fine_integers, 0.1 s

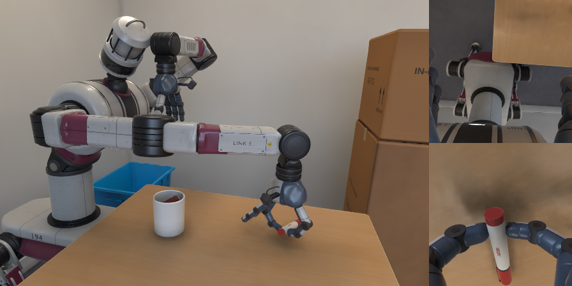R 854 -232 19, 0 0 -100, -90 43 -1, 15, tips 0 -20 129, 23 101 131, 0 12 131, -23 99 132. L 459 -38 239, 0 0 -100, 0 -100 0, 126, tips 0 76 145, 23 -74 147, 0 -74 147, -23 -74 147. Camera 861 -934 428, -25 93 -26, 96 27 2
85420,-23230,1928,-16750,26555,-76,1470,0,-2036,12905,2303,10106,13066,0,1204,13058,-2303,9903,13213,45885,-3848,23921,31411,39,29,12610,0,7574,14486,2303,-7406,14654,0,-7406,14654,-2303,-7406,14654

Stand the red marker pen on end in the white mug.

85422,-23221,4424,-16757,26558,-72,1302,0,-1993,12902,2303,10087,13086,0,1161,13042,-2303,9942,13161,45880,-3854,23905,31410,38,27,12610,0,7574,14486,2303,-7406,14654,0,-7406,14654,-2303,-7406,14654
